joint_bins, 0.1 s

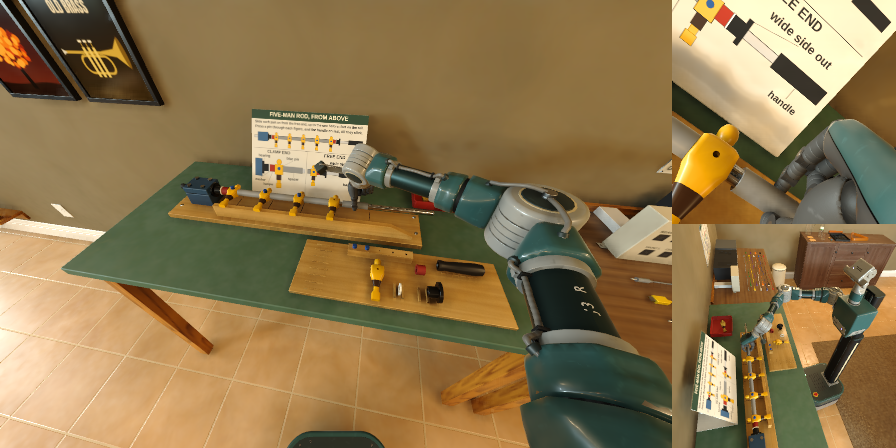R joints 88 25 -93 76 55 -70 67, 701 -65 74, -1 -1 -100, 99 -16 0, 9, tips 16 28 124, 16 59 126, 7 46 62, -10 43 56, -22 42 51. Torso joints 654. Base. Head 0 44. Camera 137 -2 529, 72 0 -70, 0 -100 0

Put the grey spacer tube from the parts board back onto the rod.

128 127 128 127 128 128 128 0 128 128 128 128 129 128 128 128 128 128 128 128 128 128 128 128 128 128 128 128 128
